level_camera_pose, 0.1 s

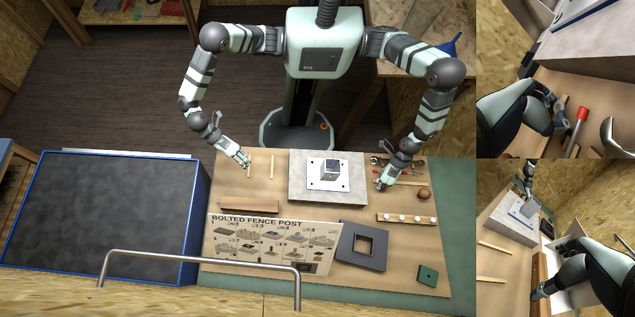R -85 923 393, 21 96 -16, 79 -26 -56, 81, tips 13 -10 103, 18 89 104, 3 90 105, -11 90 102. L 482 1118 343, 0 100 0, 48 0 88, 12, tips 14 -22 91, 14 -55 91, 5 -37 57, -9 -34 51. Base. Camera 1136, -8 92 39, 100 9 0
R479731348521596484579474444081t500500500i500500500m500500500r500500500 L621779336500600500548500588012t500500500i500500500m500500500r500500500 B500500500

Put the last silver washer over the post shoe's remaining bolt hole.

L621778336500600500548500588000t500497498i501505499m500500498r500500499
